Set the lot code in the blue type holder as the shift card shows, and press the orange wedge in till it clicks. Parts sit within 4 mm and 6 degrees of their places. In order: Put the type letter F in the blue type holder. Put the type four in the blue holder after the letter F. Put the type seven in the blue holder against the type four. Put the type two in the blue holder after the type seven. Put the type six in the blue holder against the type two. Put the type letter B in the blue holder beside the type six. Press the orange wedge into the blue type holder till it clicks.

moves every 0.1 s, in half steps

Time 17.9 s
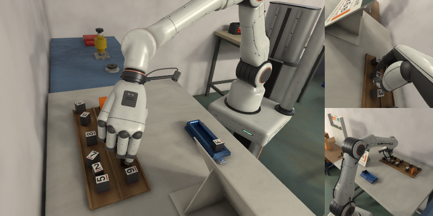C533 R483605355484599500499500400002t520550676i529586678m506561601r486557590l470556581e568505443

Ri499478492m501500496r500501496l501501496
Ri499478492m501500496r500501496
R500488500m501500496r500501496l500501497
R500472500t506521493m501500496r500501496l500501497
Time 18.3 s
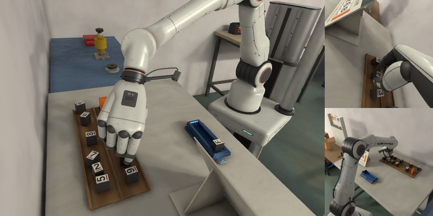C533 R483604355484599500498500400003t519550675i526586678m507561595r486557585l470557577e569505443

R506452502500504500500m501500496r500501496l500501497
R512436507500512500500m501501496r500501497l500501497
R517436509500522500500
R521454512498532500500i500478492m501502498r499502498l500501498
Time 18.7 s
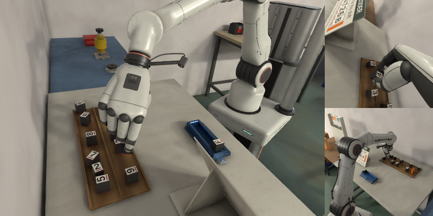C533 R485592356485599501489499401003t520550676i526586678m509562590r486558581l469559573e575502446

R525472512496538500500
R523480512496538502500
R525482514496538504500t504522493i503477492r500502499
R527484514494538504500
